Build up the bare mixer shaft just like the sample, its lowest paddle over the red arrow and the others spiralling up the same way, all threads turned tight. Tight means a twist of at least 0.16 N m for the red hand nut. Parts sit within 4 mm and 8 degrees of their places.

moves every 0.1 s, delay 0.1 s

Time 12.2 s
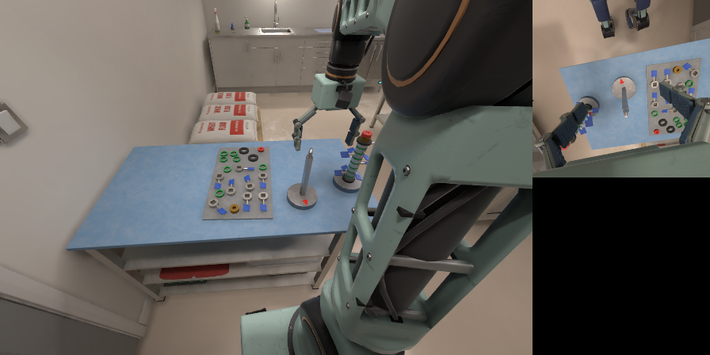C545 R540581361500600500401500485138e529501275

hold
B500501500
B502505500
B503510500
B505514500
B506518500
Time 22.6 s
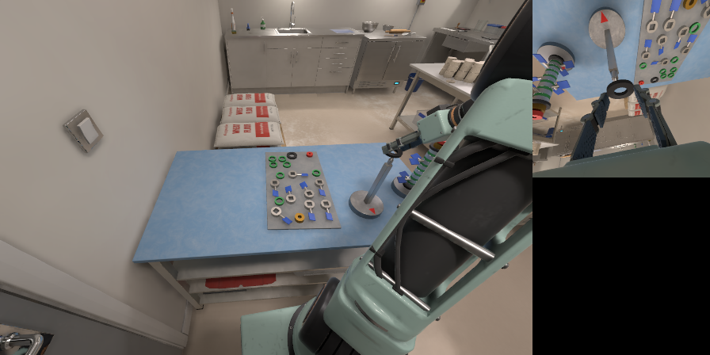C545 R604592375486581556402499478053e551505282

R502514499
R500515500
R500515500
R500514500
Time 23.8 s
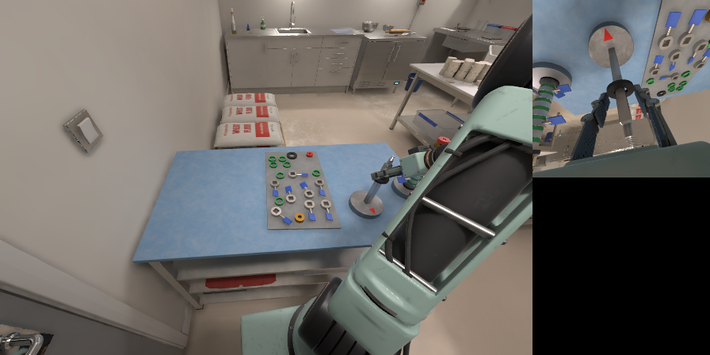C545 R605623374485581557402497478053e562512291

R500545499
R500544500
R500542499
R499533499
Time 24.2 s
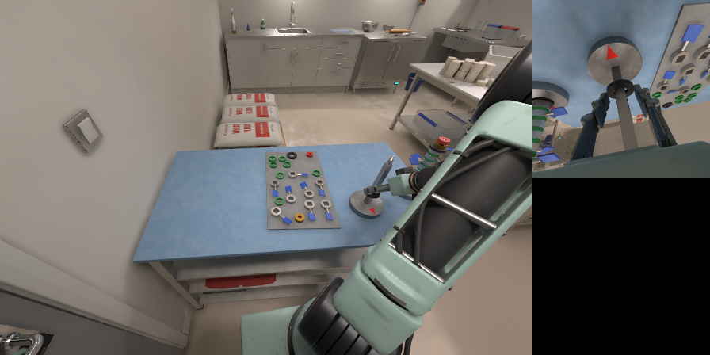C545 R605640374485581557402498478053e572519297

R499522500
R500514500
R500510500
R500506500
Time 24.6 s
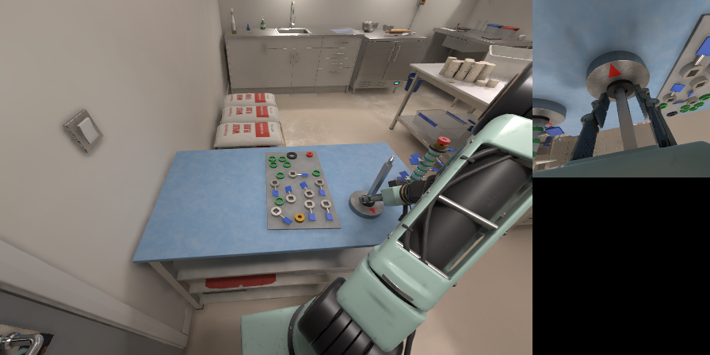C545 R605653374486581557402498479053e579525300

hold
hold
R500500500
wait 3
R500500500500500500515
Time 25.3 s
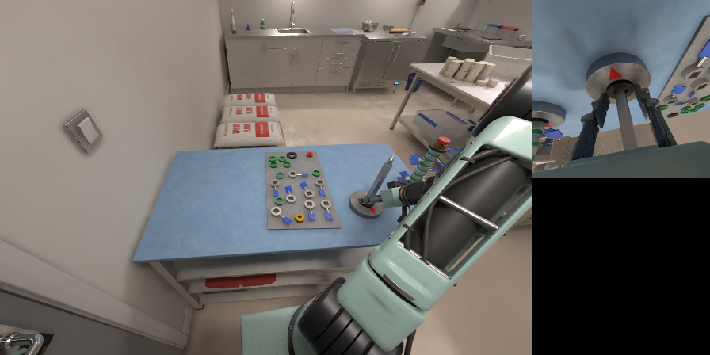C545 R605655374486581557402498479053e580526300

hold
hold
hold
hold
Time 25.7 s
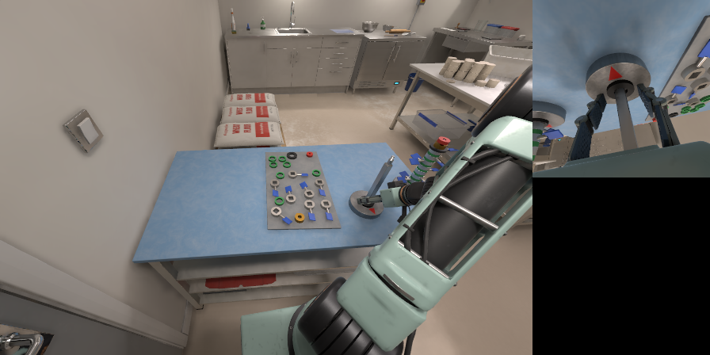C545 R605655374486581557402498479068e580526300

hold
R501499498
R502495493
R502488484500500499500
R503479473500500498500
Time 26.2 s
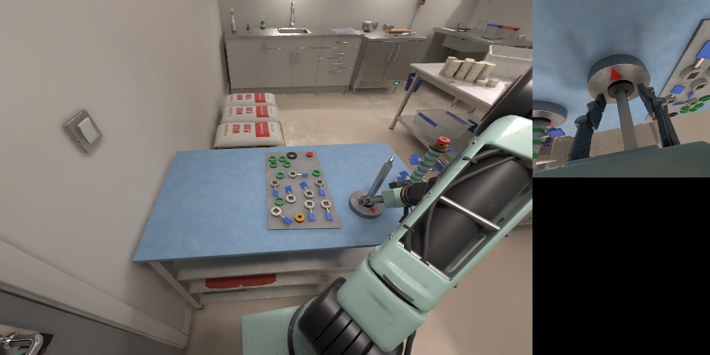C545 R605654373486581557402498479068e579525299

R499474465500500498486
R487477460
R477484461
R470490469499501501500
